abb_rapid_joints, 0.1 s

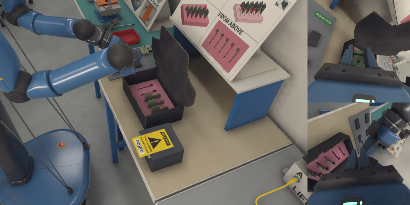R joints 3 5 110 48 -102 5, 476 -76 168, 12 72 -69, -19 70 69, 12. L joints -33 -9 109 -27 -44 -101, 523 7 132, 86 -19 -47, 20 -73 66, 37. Torso joints 776. Base. Camera 424 -867 794, 14 68 -72, 99 -15 4
T_ROB_R: MoveAbsJ [3.1,4.6,110.5,47.7,-102.3,5.0], vmax, fine, tool0;
T_ROB_R: g_MoveTo 12.4;
T_ROB_L: MoveAbsJ [-33.4,-8.8,109.4,-26.9,-43.8,-101.4], vmax, fine, tool0;
T_ROB_L: g_MoveTo 37.0;
Set_torso [775.8];
Set_base [0.0,0.0,0.0];

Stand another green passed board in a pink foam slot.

T_ROB_R: MoveAbsJ [3.3,4.2,108.9,51.3,-101.0,5.4], vmax, fine, tool0;
T_ROB_L: MoveAbsJ [-33.6,-8.7,109.0,-27.3,-43.1,-100.5], vmax, fine, tool0;
T_ROB_L: g_MoveTo 28.0;
Set_base [0.1,-0.1,0.0];
